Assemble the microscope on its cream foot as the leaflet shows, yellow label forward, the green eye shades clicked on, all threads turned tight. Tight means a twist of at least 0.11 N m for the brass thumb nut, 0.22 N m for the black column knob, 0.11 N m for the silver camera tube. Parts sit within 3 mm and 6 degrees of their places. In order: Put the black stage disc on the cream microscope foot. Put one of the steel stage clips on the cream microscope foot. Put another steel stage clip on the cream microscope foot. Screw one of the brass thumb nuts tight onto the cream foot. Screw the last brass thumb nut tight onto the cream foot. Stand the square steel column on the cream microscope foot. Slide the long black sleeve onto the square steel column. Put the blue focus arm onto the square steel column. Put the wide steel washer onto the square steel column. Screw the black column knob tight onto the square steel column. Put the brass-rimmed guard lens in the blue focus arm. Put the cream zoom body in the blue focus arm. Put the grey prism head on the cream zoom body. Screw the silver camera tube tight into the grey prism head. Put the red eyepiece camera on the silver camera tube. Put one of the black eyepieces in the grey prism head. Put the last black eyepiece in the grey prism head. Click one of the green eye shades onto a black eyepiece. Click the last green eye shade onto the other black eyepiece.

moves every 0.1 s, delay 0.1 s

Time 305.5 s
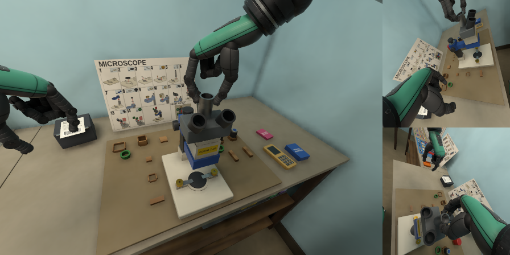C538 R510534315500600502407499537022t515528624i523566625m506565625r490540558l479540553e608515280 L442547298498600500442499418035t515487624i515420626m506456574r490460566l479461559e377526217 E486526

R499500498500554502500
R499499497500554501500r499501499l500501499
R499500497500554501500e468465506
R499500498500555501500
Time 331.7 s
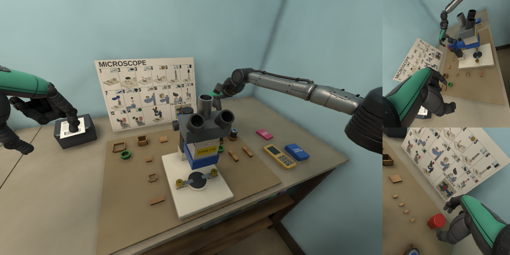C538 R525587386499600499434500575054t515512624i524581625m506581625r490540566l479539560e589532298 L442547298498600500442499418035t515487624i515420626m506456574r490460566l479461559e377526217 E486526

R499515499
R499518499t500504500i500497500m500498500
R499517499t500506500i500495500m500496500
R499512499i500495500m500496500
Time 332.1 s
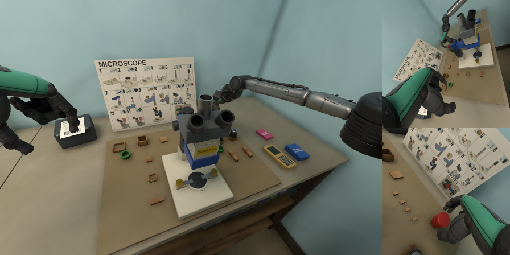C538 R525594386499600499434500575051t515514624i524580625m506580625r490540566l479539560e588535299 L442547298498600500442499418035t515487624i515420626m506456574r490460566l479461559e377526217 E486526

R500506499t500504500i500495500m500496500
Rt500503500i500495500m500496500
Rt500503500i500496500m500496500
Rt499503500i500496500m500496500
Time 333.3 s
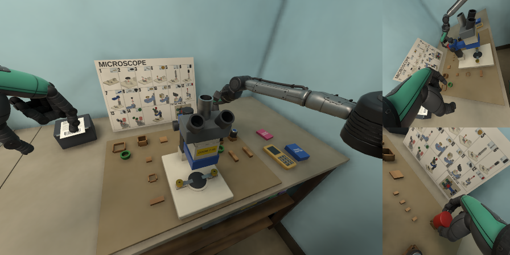C538 R525593386499600499433500574035t515521624i524571625m506572625r490540562l479539556e588535299 L442547298498600500442499418035t515487624i515420626m506456574r490460566l479461559e377526216 E486526

R497456478500499499500t501517496i499491498r500500497l500500498e512484492
R495450470500497499500t501519496i499490498m500491497l500500498e515479488
R493449465500497500500t501520495r500501497l500501498
R492449462500497500500
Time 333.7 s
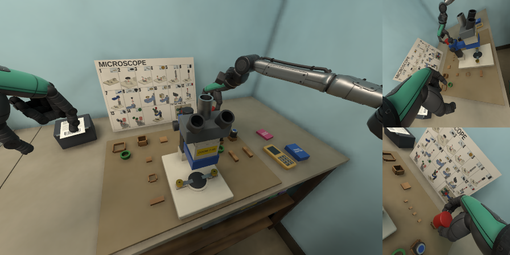C538 R523574376500600500431500573034t515522624i524571625m506571625r490540559l479539553e593527295 L442547298498600500442499418035t515487624i515420626m506456574r490460566l479461559e377526216 E486526

R492450461500497500500m500491497l500501499
R491451460500497500500r499501499l500501499
R491452459499497500500e507483489
R491452458499497500500
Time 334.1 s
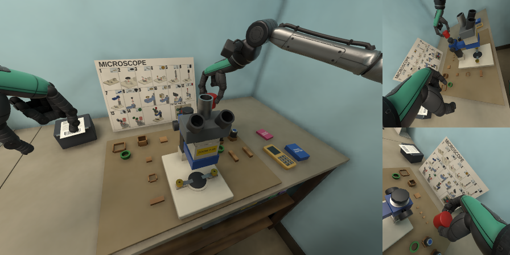C538 R520556363500600501429499570034t515522624i524571625m506571625r490541557l479541552e600521289 L442547298498600500442499418035t515487624i515420626m506456574r490460566l479461559e377526217 E486526

R491452457500497500500r500502499l500501499
R491454457500497500500
R491455456500497500500
R490456455499497501500e500483491
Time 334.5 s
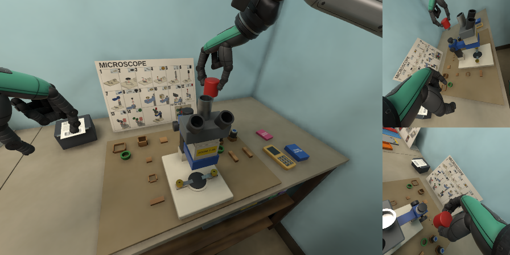C537 R516534343500600502426499567034t515522624i524571625m506571625r490543556l478542551e602515285 L442547298498600500442499418035t515487624i515420626m506456574r490460566l479461559e377526217 E486526

R490457453500497501500e498481491
R490461451500497500500e497483492
R490473452500497500500e499488493
R491487457e501493494
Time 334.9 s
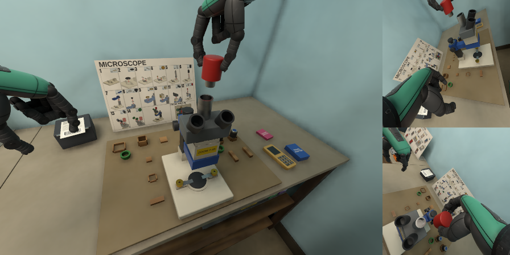C538 R513519326500600502423498564034t515522624i524571625m506571625r490543556l478542551e603508280 L442547298498600500442499418035t515487624i515420626m506456574r490460566l479461559e377526217 E486526

R494501472500498500500e502498497
R497510487
R499508496
hold
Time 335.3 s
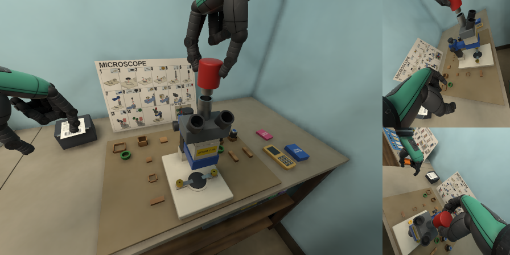C537 R510519314500600503422498562034t515522624i524571625m506571625r490543556l478542551e604507279 L442547298498600500442499418035t515487624i515420626m506456574r490460566l479461559e377526217 E486526

hold
hold
hold
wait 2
R500501499
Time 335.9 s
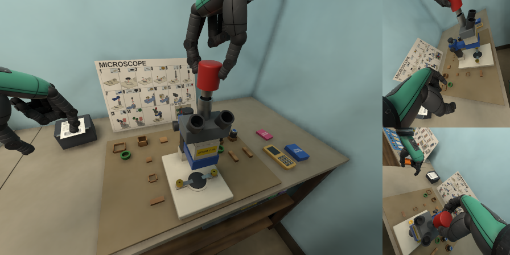C537 R510519314500600503422498562034t515522624i524571625m506571625r490543556l478542551e604507278 L442547298498600500442499418035t515487624i515420626m506456574r490460566l479461559e377526217 E486526

R500503499
R500505499
R500505499
R501505499
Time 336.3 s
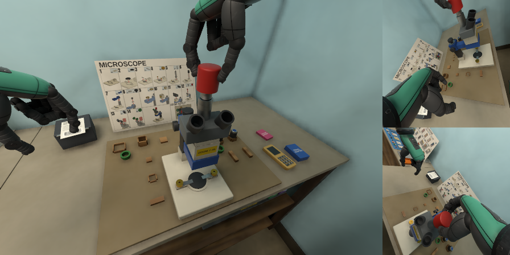C537 R510521314500600502422498562034t515522624i524571625m506571625r490543556l478542551e604508279 L442547298498600500442499418035t515487624i515420626m506456574r490460566l479461559e377526217 E486526

R501505499
R500505499
R500505499
R500505499
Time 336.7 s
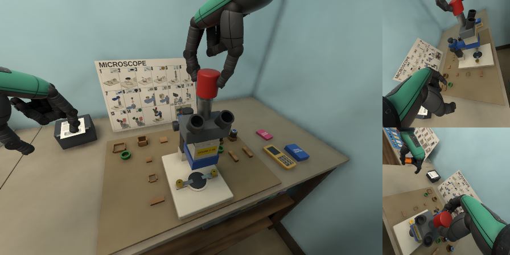C537 R510523314500600503422498562034t515522624i524571625m506571625r490543556l478542551e605509279 L442547298498600500442499418035t515487624i515420626m506456574r490460566l479461559e377526217 E486526

R500505499
R500505499500501500500
hold
R501501498
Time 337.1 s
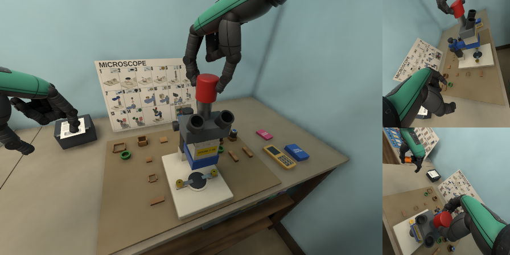C537 R510526314499600502422498563034t515522624i524571625m506571625r490543556l478542551e605510279 L442547298498600500442499418035t515487624i515420626m506456574r490460566l479461559e377526217 E486526

R500499499
R500499499
hold
hold
hold
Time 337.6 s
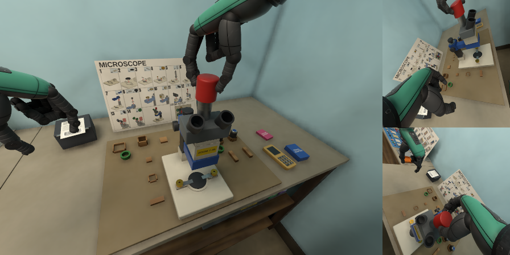C537 R510525314500600502422498563035t515522624i524571625m506572625r490543556l478542551e605510279 L442547298498600500442499418035t515487624i515420626m506456574r490460566l479461559e377526217 E486526

hold
Rt501512498i499494499m500494498
Rt500502500i500499500m500499500
Rt500499500i500501500m500501500
Rt500499500i500502500m500501500
Rt500499500i500502500m500502500
Rt500498500i500502500m500502500
Rt500495500i500505500m500505500r500499502l500499502
Rr500499504l500499503
Ri499503500r500497505l501498506
Rr500499506l500499504
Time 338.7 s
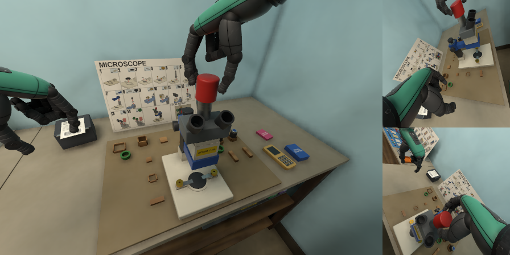C537 R510525314500600502422498563047t515516624i524577626m506578625r490542558l478541552e605510279 L442547298498600500442499418035t515487624i515420626m506456574r490460566l479461559e377526217 E486526

Rl500500502
Rr500501503l500500502
R501496498r500500502
R501489498
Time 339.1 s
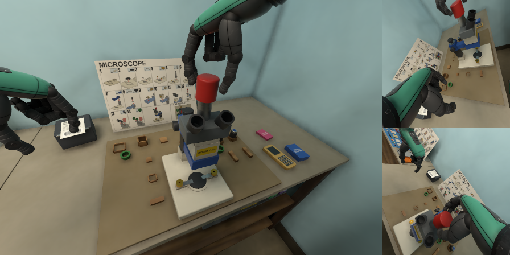C537 R510525314500600502422498563048t515515624i524578626m506579625r490541564l478540557e605510279 L442547298498600500442499418035t515487624i515420626m506456574r490460566l479461559e377526217 E486526

R503485503r500499501l501500501
R508486514499501500500
R514494525499502500500t500504500i500496500m500496500r500500501l501499501
R520511535499502500500t500508499i500496499m500496499r500500499
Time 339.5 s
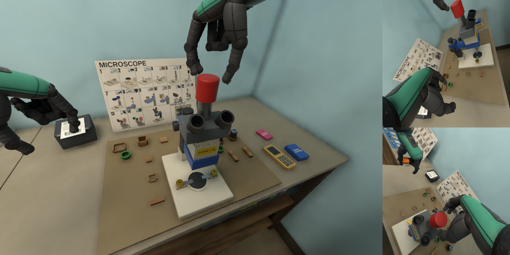C537 R511520317500600502423499563049t515515624i524578626m506579625r490540566l479540558e604508279 L442547298498600501442499418035t515487624i515420626m506456574r490460566l479461559e377526217 E486526

R523526540499503500500t500501500i500499500m500499500r500500501
R524535542500503501500t500505500i500497500m500497500r499500500
R523539541500503501500t501515497i499492499m500492498r500501498l500500498e508517500
R522541539500503500500t500499500i500499500m500499500r500501500l500500501e505514501
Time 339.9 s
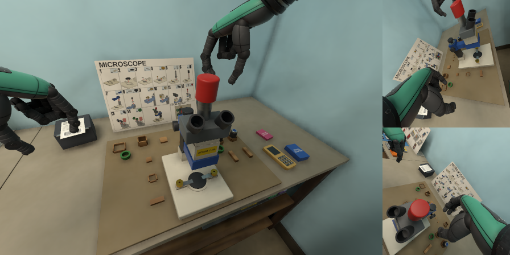C538 R520529333499600500425499566040t515519624i524575625m506575625r490540566l479539559e607515280 L442547298498600500442499418035t515487624i515420626m506456574r490460566l479461559e377526217 E486526

R520544537500503500500i500503501m500503501r500500501l500500501e504515502
R519547535500504500500
R518549533i500502500
R516551529501503500500
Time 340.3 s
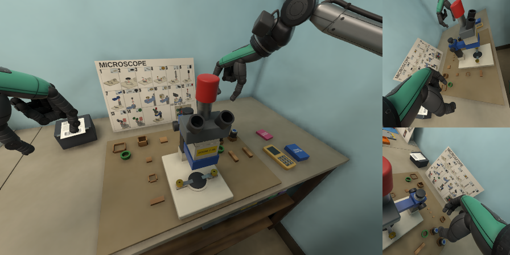C537 R528548350499600499428500570040t515520624i523574626m506574625r490540566l479539560e609522281 L442547298498600501442499418035t515487624i515420626m506456574r490460566l479461559e377526217 E486526

R514553525501504500500
R512555522500504499500e499512504
R509555517500503499500e497510505
R506551511501502500500
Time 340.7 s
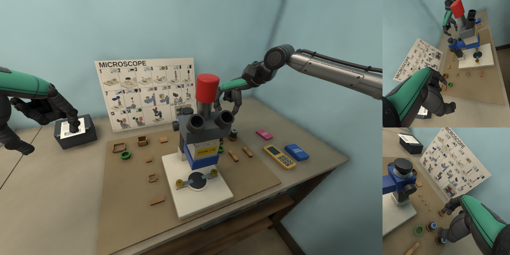C537 R534570361499600499432500573041t515519624i523575625m506575625r490540566l479539560e609528282 L442547298498600501442499418035t515487624i515420626m506456574r490460566l479461559e377526217 E486526

R503542506501502500500
R501529502
R500517500
R500507499
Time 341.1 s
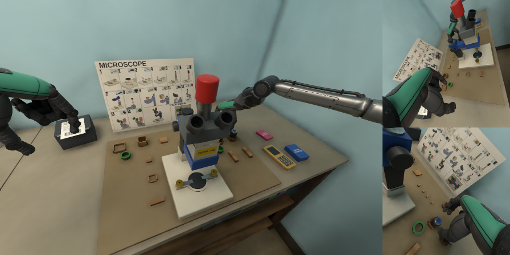C537 R536588365499600499434501575041t515519624i523575625m506575625r490540566l479539560e608533284 L442547298498600500442499418035t515487624i515420626m506456574r490460566l479461559e377526217 E486526

hold
hold
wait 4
R499504499
R499509499
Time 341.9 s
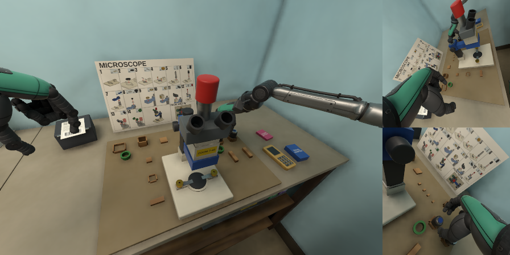C537 R536590365499600499434500575041t515519624i523575625m506575625r490540566l479539560e608533284 L442547298498600500442499418035t515487624i515420626m506456574r490460566l479461559e377526217 E486526

R499515499
R500518499t500503500i500497500m500497500
R500517499t500505500i500495500m500495500
R500512499501500500500t500505500i500495500m500495500
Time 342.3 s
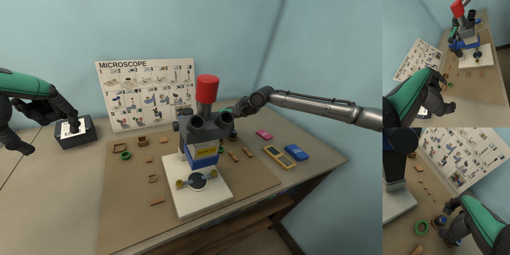C537 R536596365499600499434500575040t515519624i523574625m506574625r490540566l479539560e608535285 L442547298498600500442499418035t515487624i515420626m506456574r490460566l479461559e377526217 E486526

R500506499t500504500i500495500m500495500
Rt500504500i500495500m500495500
Ri500495500m500495500
Rt500504500i500495500m500494500
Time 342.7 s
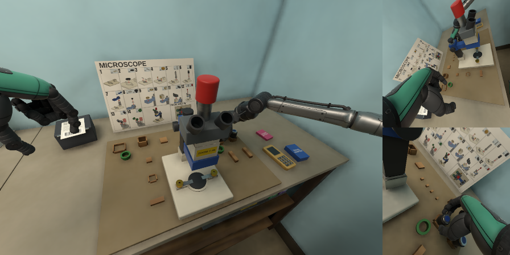C537 R536600365499600500434500575027t515525624i523567626m506567626r490540566l479539560e608536285 L442547298498600500442499418035t515487624i515420626m506456574r490460566l479461559e377526217 E486526

Rt500501500i500499500m500499500
Rt501507498i500497499m500497498r500500499l500500499
Rt501514496i499494498m500494497r500500497l501500497
R500498499t501518495i499492497m500492496
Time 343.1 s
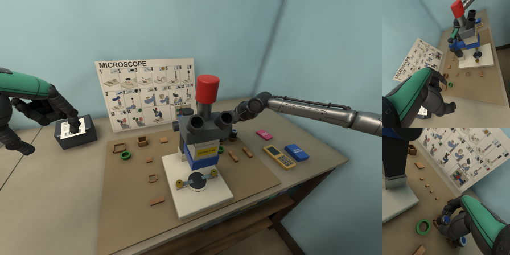C537 R536599365499600500434500575025t515526624i524565626m506566626r490540566l479539559e608536285 L442547298498600500442499418035t515487624i515420626m506456574r490460566l479461559e377526217 E486526

R500491499t501516496r500500497l501501497
R500482499t501516496i499491498m500491497r500500497e499493501
R501468497502497501500r500500497l500500498e504490495
R501457495505494501500r500500497l500500498
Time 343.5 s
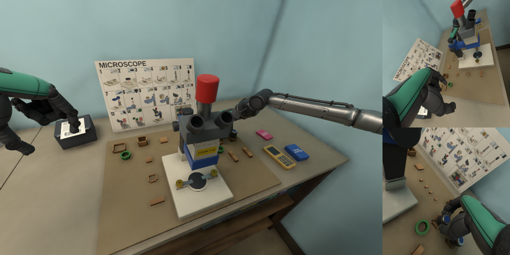C537 R536596365499600500434500575023t515527624i524564625m506565625r490540562l479540556e608534285 L442547298498600500442499418035t515487624i515420626m506456574r490460566l479461559e377526217 E486526

R502445490508490502500
R504441484510486502500t502517495r500501497l500501498
R505439479511484501500
R504440474511484501500
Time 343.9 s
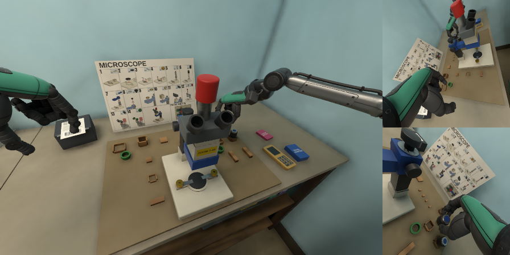C537 R537575362496599510424490564022t515527624i524564626m507565625r490540559l479540553e613532279 L442547298498600500442499418035t515487624i515420626m506456574r490460566l479461559e377526217 E486526

R502441470510484500500r500501498l500501498
R501443466510484499500
R499445463509484499500
R497447461509484499500r500502499e504492488
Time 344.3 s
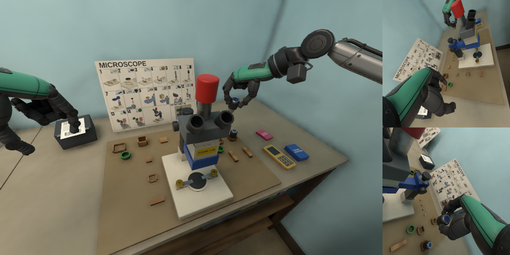C537 R538550351493596525412482543022t515527624i524564626m507565625r490542556l478541551e618531271 L442547298498600500442499418035t515487624i515420626m506456574r490460566l479461559e377526217 E486526

R495449459509484498500
R493450456508484497500
R489453454507485496500
R485456453507485496500
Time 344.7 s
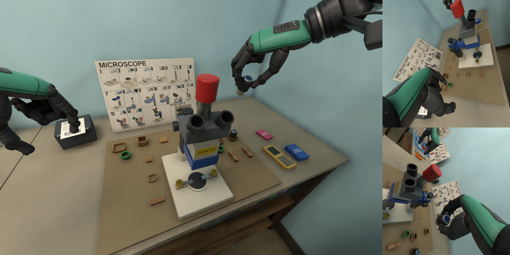C537 R536529334489592536404481519022t515527624i524564626m507565625r490543556l478542551e620528266 L442547298498600500442499418035t515487624i515420626m506456574r490460566l479461559e377526217 E486526

R480459452507485496500
R475464450507485495500
R468474450507485494500e488476509
R463486451506485494500
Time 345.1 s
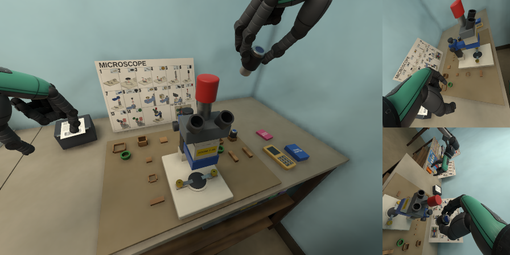C537 R528512315486589544401486497022t516527624i524564626m507565625r490543556l478542551e618522268 L442547298498600500442499418035t515487624i515420626m506456574r490460566l479461559e377526217 E486526

R460508458506485493500
R462529468505485493500
R472542482504487494500
R483545493503490496500
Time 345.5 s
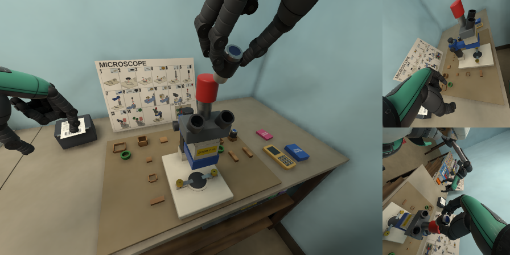C537 R512514298486586549403498475022t516527624i524564626m507565625r490543556l478542551e613514273 L442547298498600500442499418035t515487624i515420626m506456574r490460566l479461559e377526217 E486526

R492536499501493498500
R497523500500496499500e504506499
R500511500
hold
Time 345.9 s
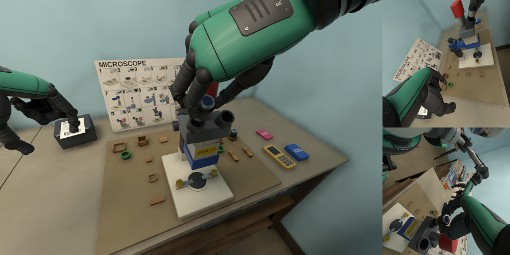C538 R507529296484585550407503464022t516527624i524564626m507565625r490543556l478542551e613518274 L442547298498600500442499418035t515487624i515420626m506456574r490460566l479461559e377526216 E486526

R500500499
hold
hold
hold
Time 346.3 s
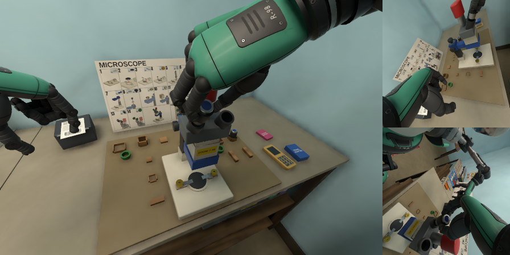C537 R507530297484585550407503464022t516527624i524564626m507565625r490543556l478542551e613518274 L442547298498600500442499418035t515487624i515420626m506456574r490460566l479461559e377526217 E486526

hold
R500501499
R500503500500501499500
R499504502499501498500
R499504502
R499505502
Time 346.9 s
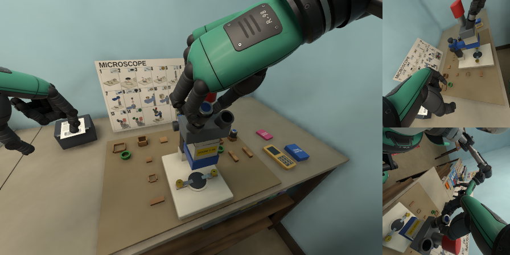C537 R507531297485586549407504465022t516527624i524564626m507565625r490543556l478542551e613518274 L442547298498600500442499418035t515487624i515420626m506456574r490460566l479461559e377526217 E486526

R500505502
R500504501
R499504501
R499504502
